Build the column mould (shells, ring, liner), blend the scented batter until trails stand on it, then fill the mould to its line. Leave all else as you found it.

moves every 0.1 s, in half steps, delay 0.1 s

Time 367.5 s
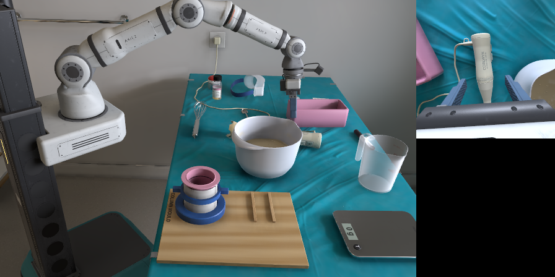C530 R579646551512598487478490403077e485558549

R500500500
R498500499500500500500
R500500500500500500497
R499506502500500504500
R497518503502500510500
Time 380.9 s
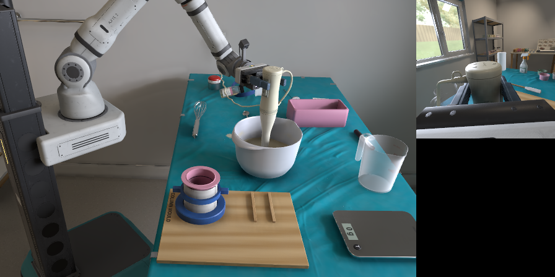C530 R552602507556500417417499444054e463528547

hold
hold
hold
hold
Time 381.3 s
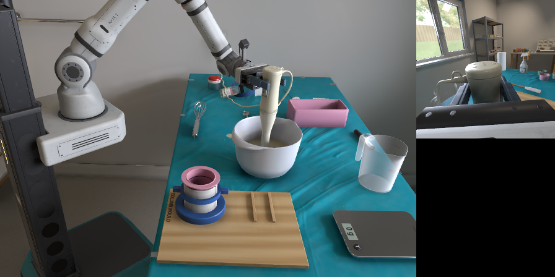C530 R552602507556500417417499444054e463528547

hold
hold
hold
hold
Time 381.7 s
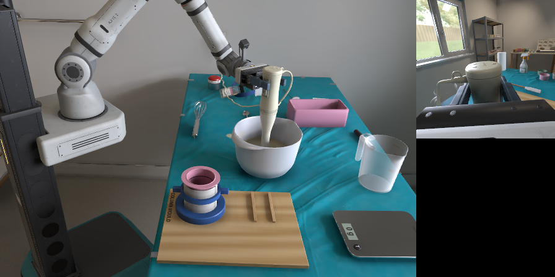C530 R552602507556500417417499444054e463528547

hold
hold
hold
hold
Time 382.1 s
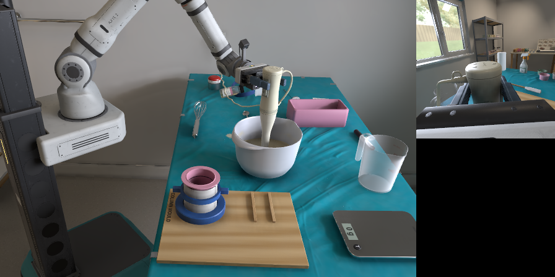C530 R552602507556500417417499444054e463528547

hold
hold
hold
hold
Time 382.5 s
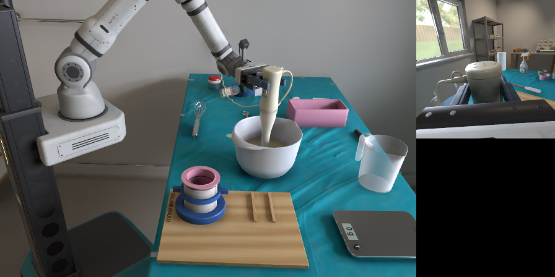C530 R552602507556500417417499444054e463528547

hold
hold
hold
hold
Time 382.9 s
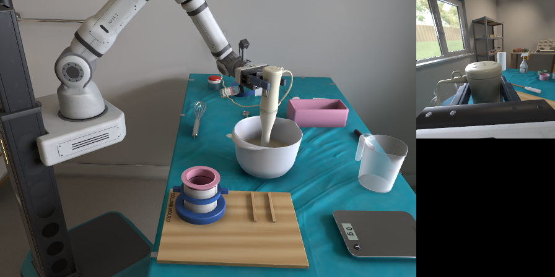C530 R552602507556500417417499444054e463528547

hold
hold
hold
hold
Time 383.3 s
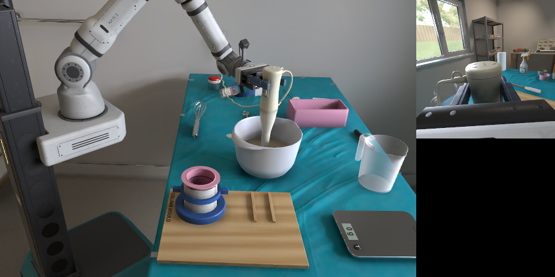C530 R552602507556500417417499444054e463528547

hold
hold
hold
hold
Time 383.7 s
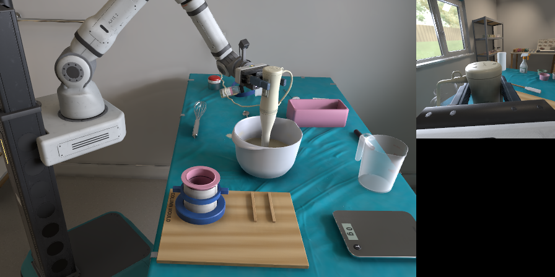C530 R552602507556500417417499444054e463528547

hold
hold
hold
hold
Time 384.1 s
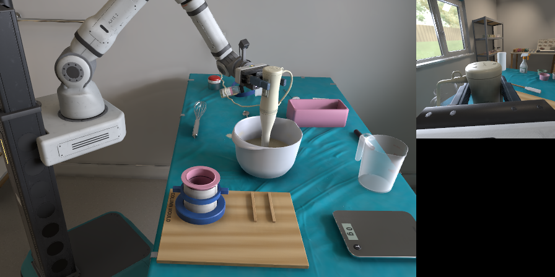C530 R552602507556500417417499444054e463528547

hold
hold
hold
hold
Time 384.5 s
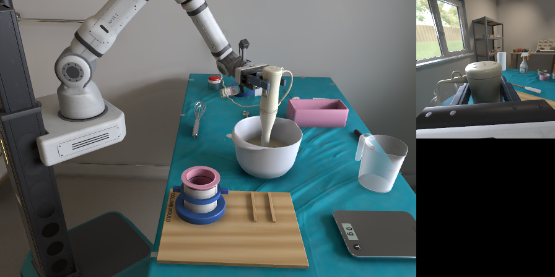C530 R552602507556500417417499444054e463528547

hold
hold
hold
hold
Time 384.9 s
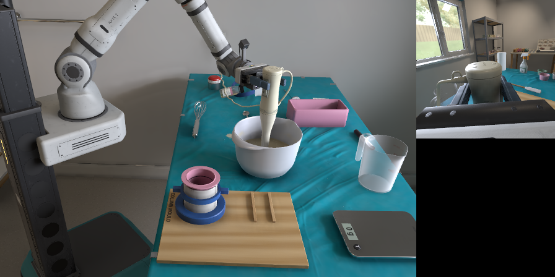C530 R552602507556500417417499444054e463528547

hold
hold
hold
hold
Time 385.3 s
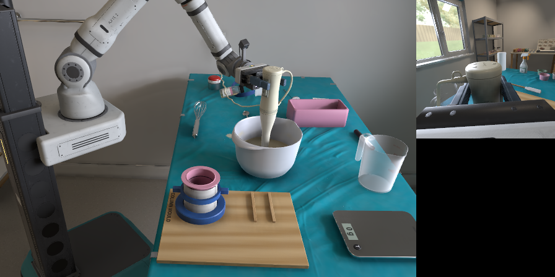C530 R552602507556500417417499444054e463528547

hold
hold
hold
hold
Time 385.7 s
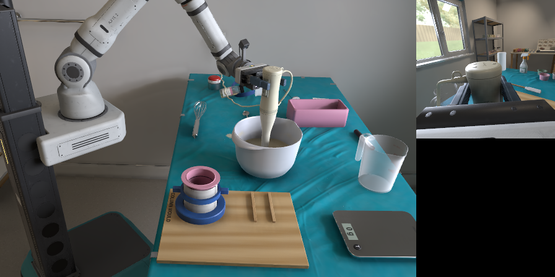C530 R552602507556500417417499444054e463528547

hold
hold
hold
hold
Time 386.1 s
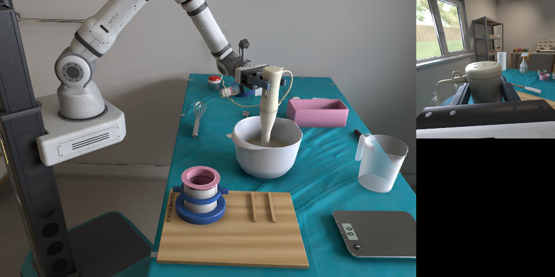C530 R552602507556500417417499444054e463528547

hold
hold
hold
hold
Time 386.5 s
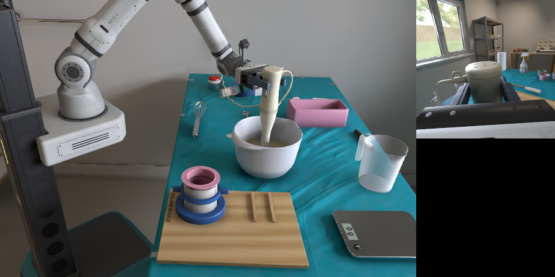C530 R552602507556500417417499444054e463528547

hold
hold
hold
hold
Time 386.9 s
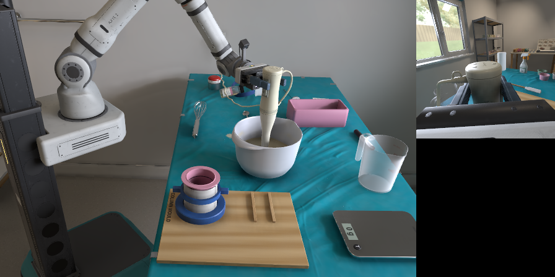C530 R552602507556500417417499444054e463528547

hold
hold
hold
hold
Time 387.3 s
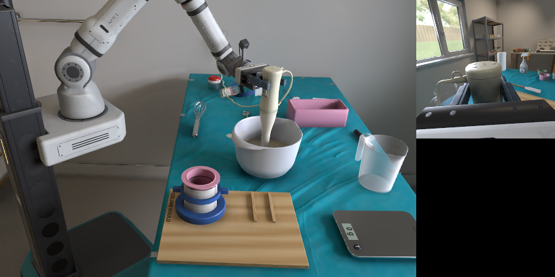C530 R552602507556500417417499444054e463528547

hold
hold
hold
hold
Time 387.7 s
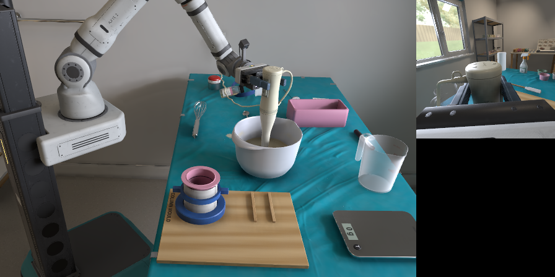C530 R552602507556500417417499444054e463528547

hold
hold
hold
hold
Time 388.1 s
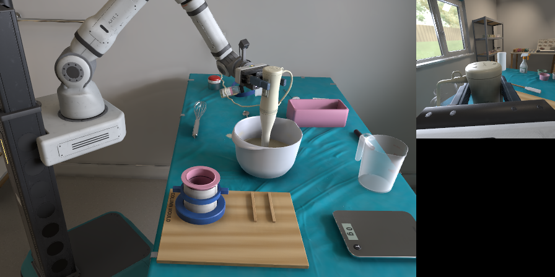C530 R552602507556500417417499444054e463528547

hold
hold
hold
hold
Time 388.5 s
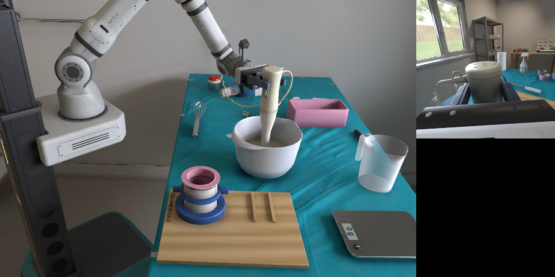C530 R552602507556500417417499444054e463528547

hold
hold
hold
hold
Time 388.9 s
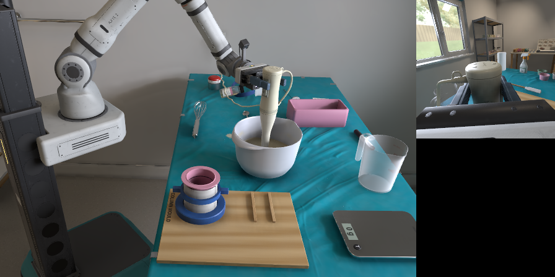C530 R552602507556500417417499444054e463528547

hold
hold
hold
hold
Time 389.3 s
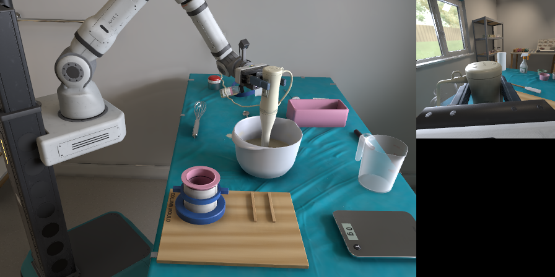C530 R552602507556500417417499444054e463528547

hold
hold
hold
hold
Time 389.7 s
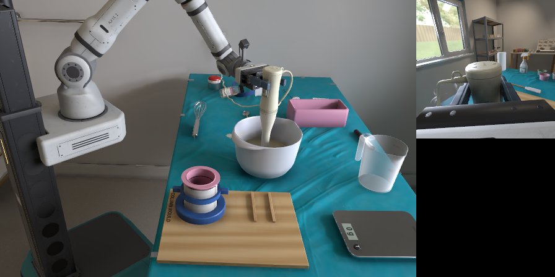C530 R552602507556500417417499444054e463528547

hold
hold
hold
hold
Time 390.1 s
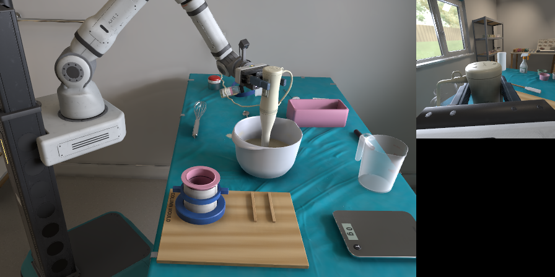C530 R552602507556500417417499444054e463528547

hold
hold
hold
hold
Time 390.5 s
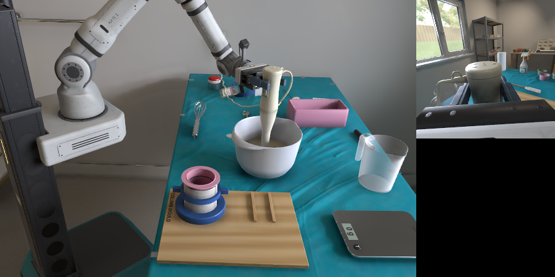C530 R552602507556500417417499444054e463528547

hold
hold
hold
hold
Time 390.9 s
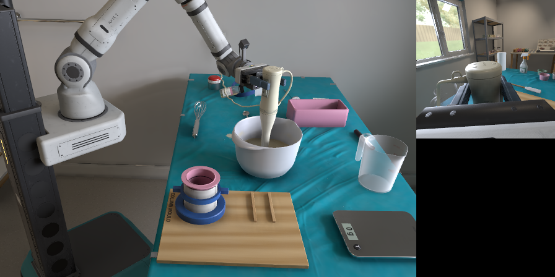C530 R552602507556500417417499444054e463528547

hold
hold
hold
hold
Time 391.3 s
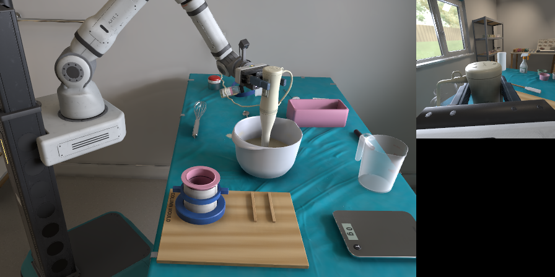C530 R552602507556500417417499444054e463528547

hold
hold
hold
hold
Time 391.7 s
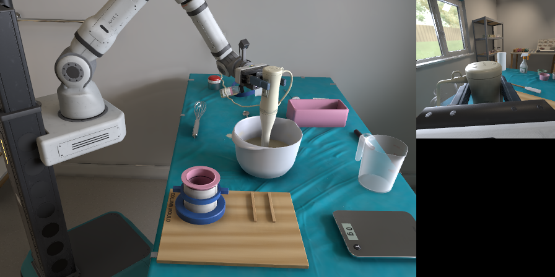C530 R552602507556500417417499444054e463528547

hold
hold
hold
hold
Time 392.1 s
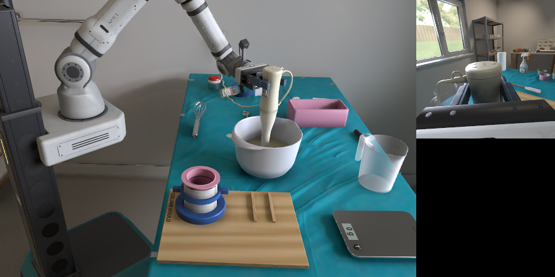C530 R552602507556500417417499444054e463528547

hold
hold
hold
hold
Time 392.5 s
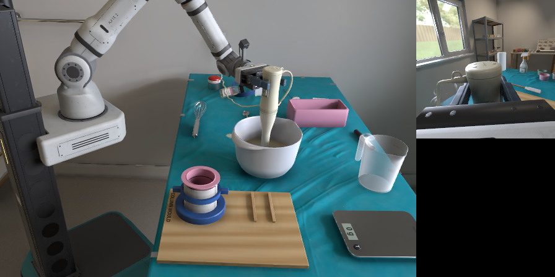C530 R552602507556500417417499444054e463528547

hold
hold
hold
hold
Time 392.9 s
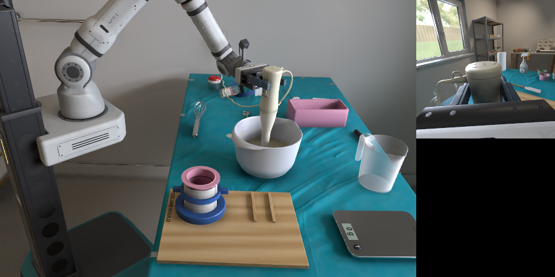C530 R552602507556500417417499444054e463528547

hold
hold
hold
hold
